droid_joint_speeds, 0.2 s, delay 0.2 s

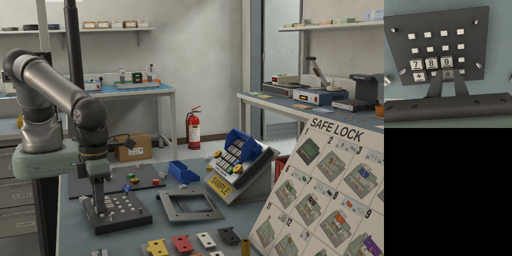R joints 5 59 39 63 -35 68 -65, 687 161 45, 0 1 -100, 99 11 0, 20. Torso joints 500. Base. Camera 1634 120 428, -94 28 -21, 29 96 -3

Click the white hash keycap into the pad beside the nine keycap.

[0.00, 0.01, 0.00, 0.00, 0.00, -0.01, 0.00, 0.92, -0.001, 0.000, 0.000, 0.00]
